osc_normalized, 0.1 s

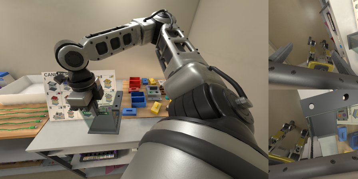R 336 -158 230, -1 0 -100, 57 -82 0, 3. L 362 179 416, 0 0 -100, 0 -100 0, 110. Base. Head -54 38. Camera 92 -70 505, 46 -64 -61, -81 -59 0

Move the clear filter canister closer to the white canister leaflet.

[0.033, 0.029, -0.083, -0.001, -0.004, 0.047, 1.00, 0.000, 0.000, 0.000, 0.000, 0.000, 0.000, -1.00, 0.000, 0.000, 0.000, 0.000, 0.000]
